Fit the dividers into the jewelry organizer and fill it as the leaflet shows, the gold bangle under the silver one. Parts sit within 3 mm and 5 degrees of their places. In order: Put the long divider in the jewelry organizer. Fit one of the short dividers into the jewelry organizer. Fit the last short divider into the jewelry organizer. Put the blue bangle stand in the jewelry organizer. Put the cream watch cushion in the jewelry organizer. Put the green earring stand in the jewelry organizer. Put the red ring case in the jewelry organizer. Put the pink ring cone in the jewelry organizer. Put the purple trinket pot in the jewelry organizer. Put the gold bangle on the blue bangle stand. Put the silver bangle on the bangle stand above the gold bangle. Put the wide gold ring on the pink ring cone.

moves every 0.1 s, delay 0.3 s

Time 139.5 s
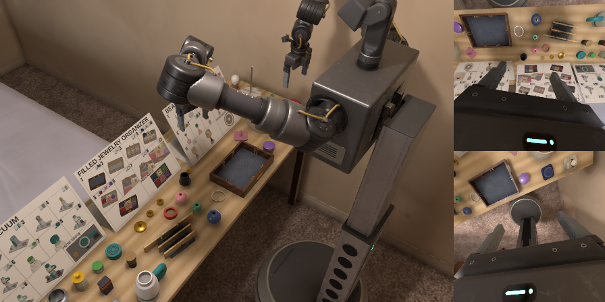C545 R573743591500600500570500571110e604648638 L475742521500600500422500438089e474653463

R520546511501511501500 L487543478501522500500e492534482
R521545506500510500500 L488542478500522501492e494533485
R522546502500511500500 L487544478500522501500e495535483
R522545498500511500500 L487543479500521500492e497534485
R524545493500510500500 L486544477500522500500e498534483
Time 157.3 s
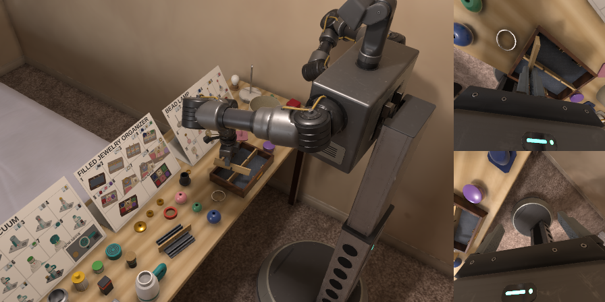C545 R603807595500600500596500527110e618712649 L508816549501600500525500597005e483711506

L522510538500513500500
L517516529500510500500
L512521520501507500500e526523512
L506523510e518525503
L502521502e511521499
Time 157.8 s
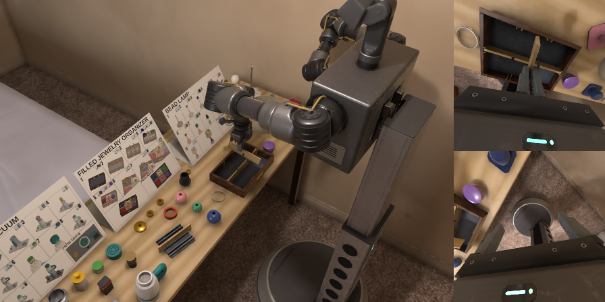C545 R603807595500600500596500527110e618712649 L521819572500600499551501586005e501713527

L499513499e505513498
hold
hold
hold
L501496500499500499500
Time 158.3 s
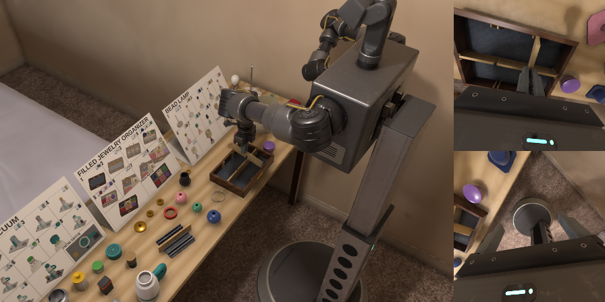C545 R603807595500600500596500527110e618712649 L524829577500600500556500583005e510723530

L501493500498500497500
L501495500496500495500
L500499499495500493500
L501502499495500492500
L501503500495500492500
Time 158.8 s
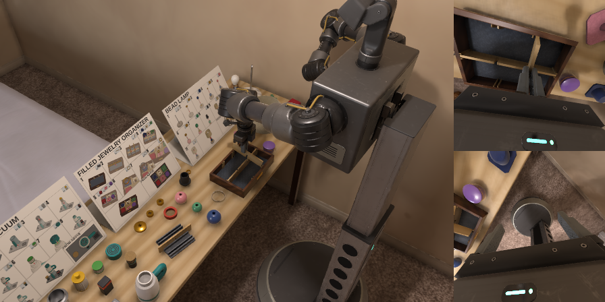C545 R603807595500600500596500527110e618712649 L525828577502600499556500583005e510722531

L501502500495501494500
L500501500497500496500
hold
hold
L500500499
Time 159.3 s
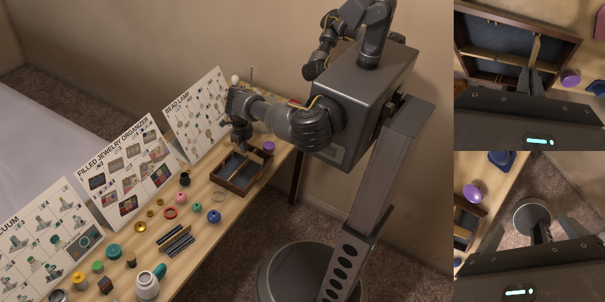C545 R603807595500600500596500527110e618712649 L525829577516598489556500583005e517724534

hold
hold
hold
L500500501e504505500
Le507510499
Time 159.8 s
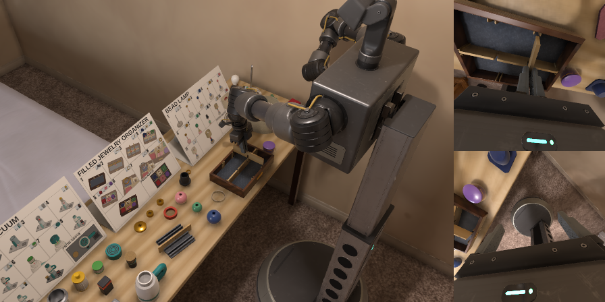C545 R603807595500600500596500527110e618712649 L525829577517598489556500583005e518725535

Le508511499
Le508510499
Le508509500
hold
Le507505500
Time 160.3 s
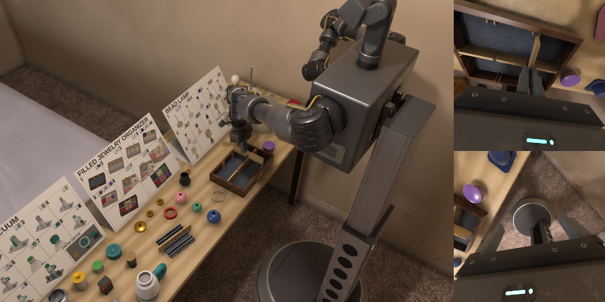C545 R603807595500600500596500527110e618712649 L525829577517598489556500583005e520728534

hold
Le504505499
hold
Le499505497
Le497507495
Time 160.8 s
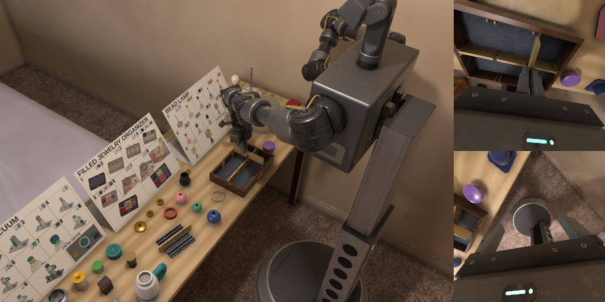C545 R603807595500600500596500527110e618712649 L525829577517598488556500583005e524731534

L500500499e496508493
Le496509492
Le496510491
Le498512491
Le499513490
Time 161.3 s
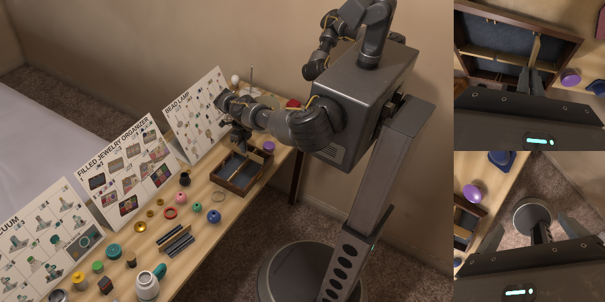C545 R603807595500600500596500527110e618712649 L525829577517598488556500583005e523734532

Le501515490
L500500500500500500500e503516490
Le505517490
Le508517490
Le510518489
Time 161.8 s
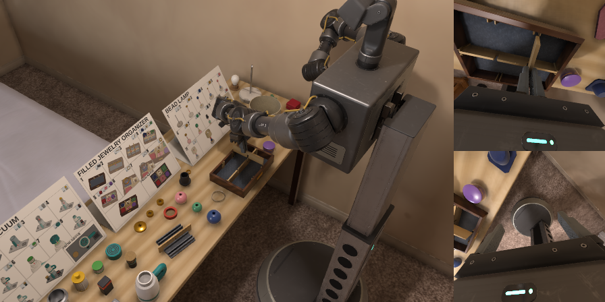C545 R603807595500600500596500527110e618712649 L525829577517598488556500583005e522741527

L500501500501500501500e512518489
L499503499502500503500e510517489
L500505500503500505500
L501506500502500504500
L501506500501500502500
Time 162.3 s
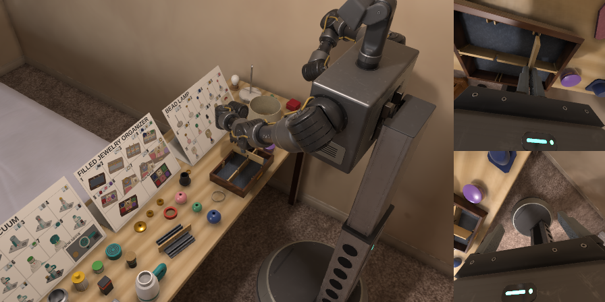C545 R603807595500600500596500527110e618712649 L525829577517598489556500583005e527750521

L500505500
L501504499
L501504499500500499500
L501504500499500497500
L501504500497500496500
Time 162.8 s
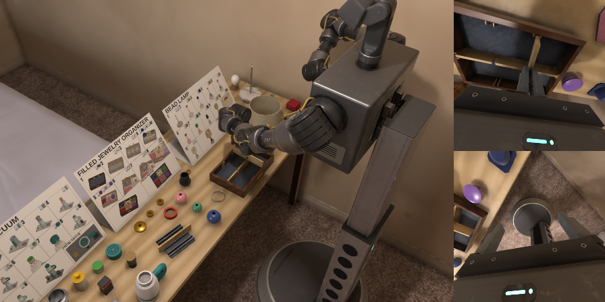C545 R603807595500600500596500527110e618712649 L525832577512599492556500583005e529755518

L500504500497500496500
L500504500
L501505500
L500505500
L500505500
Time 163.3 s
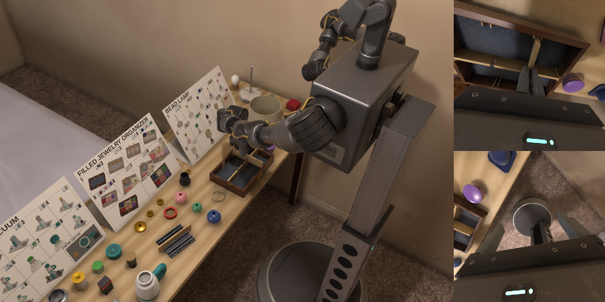C545 R603807595500600500596500527110e618712649 L525834577516598489556500583005e527751521

L501505500
L501505500
L501505500
L501506500
L501506500
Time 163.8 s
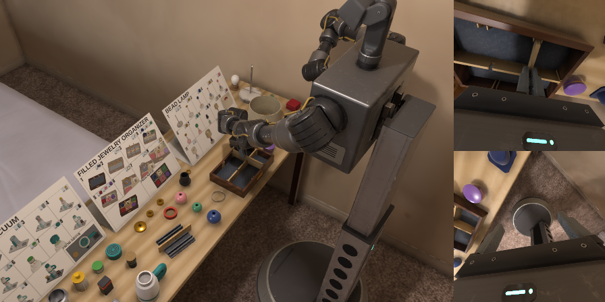C545 R603807595500600500596500527110e618712649 L525837577517598488556500583005e527750522

L501505500
L501505500
L501505500
L501505500
L500500500
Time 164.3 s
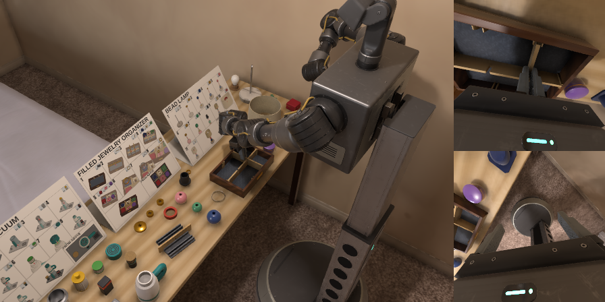C545 R603807595500600500596500527110e618712649 L525840577517598488556500583005e528750523

hold
hold
hold
hold
hold
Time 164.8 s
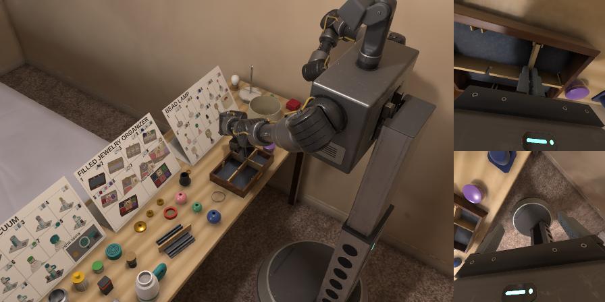C545 R603807595500600500596500527110e618712649 L525840577517598488556500583005e528749523

L501493500
L501485500
L501483500
L501483500
L500483500
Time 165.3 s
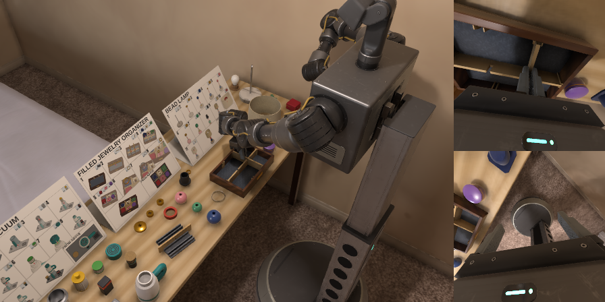C545 R603807595500600500596500527110e618712649 L525838577517598488556500583005e528750522

L500483500
L500483500
L500485500
L500491500
hold
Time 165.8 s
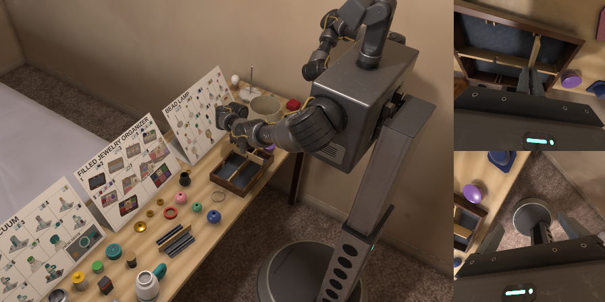C545 R603807595500600500596500527110e618712649 L525829577517598489556500583005e527750521

hold
hold
L500501499
L500503499501500502500
L500505499502500503500
L501506499502500503500
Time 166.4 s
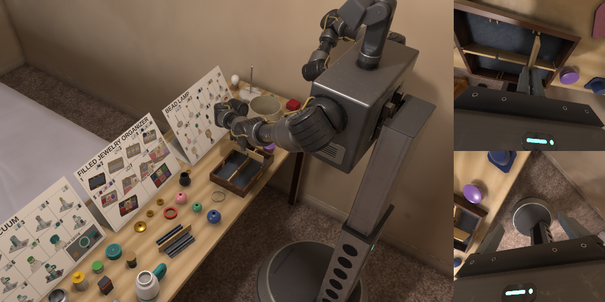C545 R603807595500600500596500527110e618712649 L525826577517598488556500583005e526749522

L501506499502500503500
L500505500
L500506500
L500506500
L500505500
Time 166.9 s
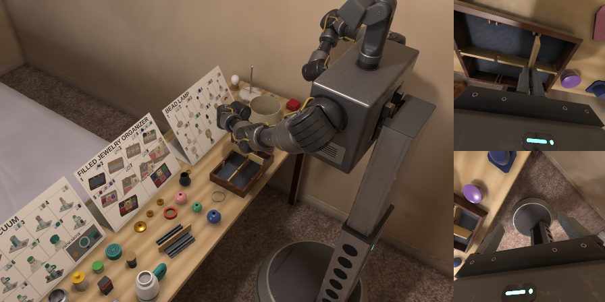C545 R603807595500600500596500527110e618712649 L525829577512599491556500583005e528753519

L501505499
L501504499
L501504499500500499500
L501504499499500498500
L501504499498500497500
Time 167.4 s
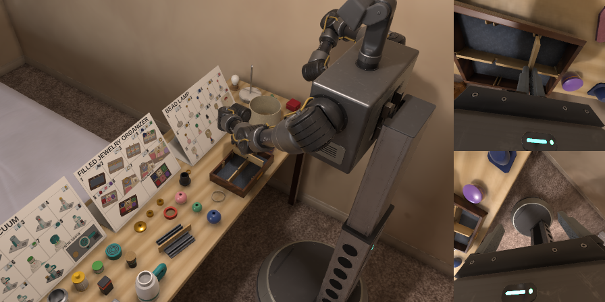C545 R603807595500600500596500527110e618712649 L525832577512599491556500583005e528754519

L501505500497500496500
L501505500
L501505500
L500505499
L500505499
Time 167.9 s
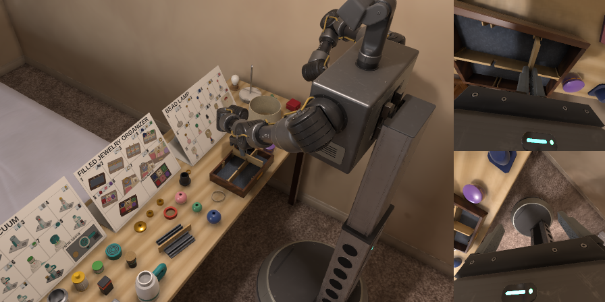C545 R603807595500600500596500527110e618712649 L525834577517598488556500583005e527750521

L501505500
L501505500
L501505500
L501505500
L501505500
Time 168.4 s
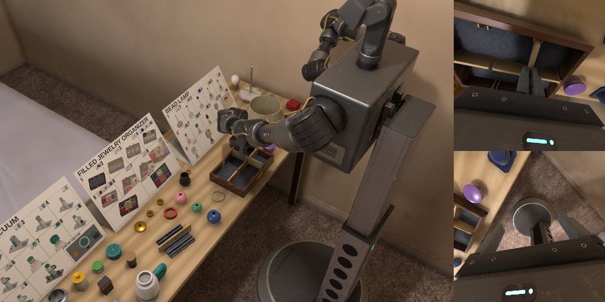C545 R603807595500600500596500527110e618712649 L525837577517598488556500583005e527750522

L501505499
L501505499
L501506499
L501506500
L501506500
